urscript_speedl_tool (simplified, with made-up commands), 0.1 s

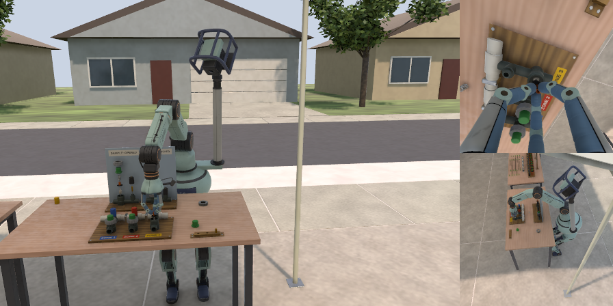R -332 591 1429, 0 100 0, -10 0 -99, 5, tips 0 -9 146, 10 6 146, -9 5 146. Base. Camera 685, 0 23 97, 100 1 0

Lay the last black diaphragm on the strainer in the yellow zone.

speedl(in_tool([-0.003, -0.005, 0.023, 0.00, 0.00, 0.00]), a=5)
rq_move(255)
set_thumb([0.000, 0.000, 0.000])
set_index([0.000, 0.000, 0.000])
set_middle([0.000, 0.000, 0.000])
set_base([0.000, 0.000, 0.00])
